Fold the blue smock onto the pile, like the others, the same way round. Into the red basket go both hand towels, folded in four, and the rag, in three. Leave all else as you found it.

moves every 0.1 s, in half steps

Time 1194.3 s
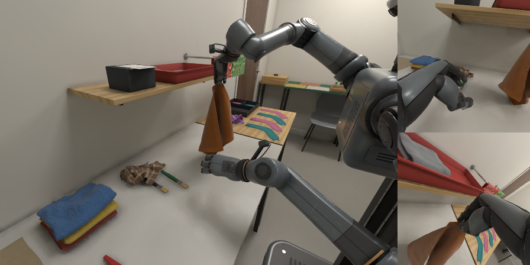C526 R521533440496598521480478596001t516536624i524554626m506553625r487548621e606486454 L518597379491567574597521493041t517482624i526424624m506424625r485424621e600587271

Le478480482
hold
hold
hold
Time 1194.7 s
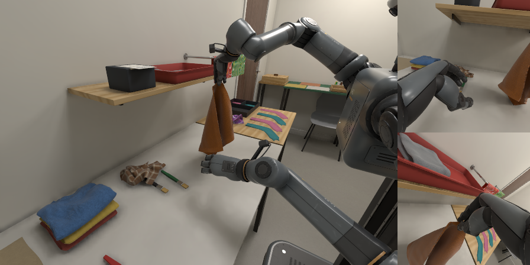C526 R521532440496598521480478596001t516536624i524554626m506553625r487548621e606486454 L518597379491567574597521493041t517482624i526424624m506424625r485424621e597584268

hold
hold
hold
hold
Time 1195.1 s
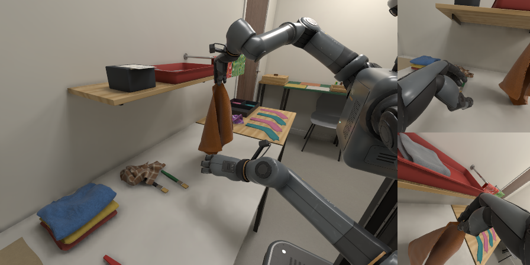C526 R521532440496598521480478596001t516536624i524554626m506553625r487548621e606486454 L518597379491567574597521493041t517482624i526424624m506424625r485424621e597584268

hold
hold
hold
hold
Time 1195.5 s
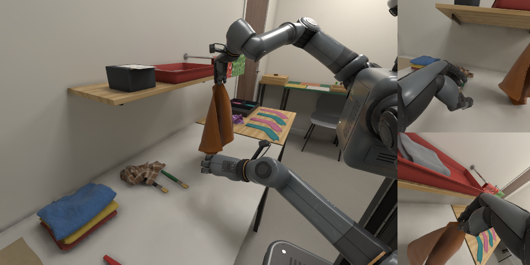C526 R521532440496598521480478596001t516536624i524554626m506553625r487548621e606486454 L518597379491567574597521492041t517482624i526424624m506424625r485424621e597584268

hold
hold
hold
hold
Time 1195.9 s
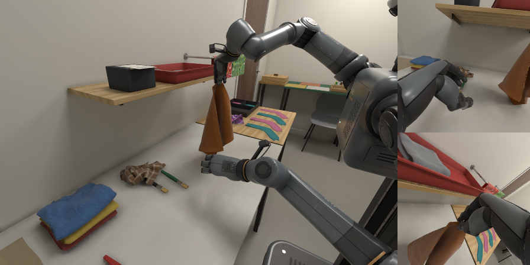C526 R521533440496598521480478596001t516536624i524554626m506553625r487548621e606486454 L518597379491567574597521492041t517482624i526424624m506424625r485424621e597584268

hold
hold
hold
hold
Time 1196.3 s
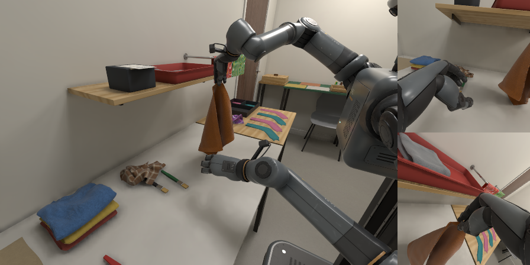C526 R521533440496598521480478596001t516536624i524554626m506553625r487548621e606486454 L518597379491567574597521492041t517482624i526424624m506424625r485424621e597584268

hold
hold
hold
hold
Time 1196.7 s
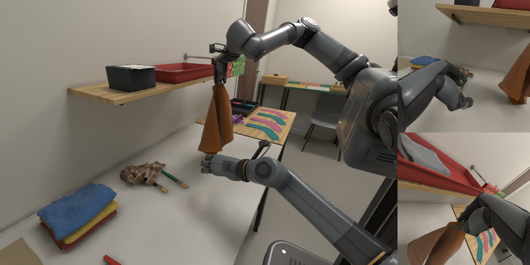C526 R521533440496598521480478596001t516536624i524554626m506553625r487548621e606486454 L518597379491567574597521492041t517482624i526424624m506424625r485424621e597584268

hold
hold
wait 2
Le481482484
Le460460469
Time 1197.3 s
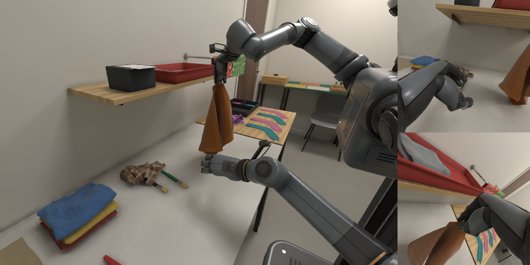C526 R521532440496598521480478596001t516536624i524554626m506553625r487548621e606486454 L518597379491567574597521493041t517482624i526424624m506424625r485424621e595583267

Le448448465
Le448446470
L500498500e448444474
Le448442479
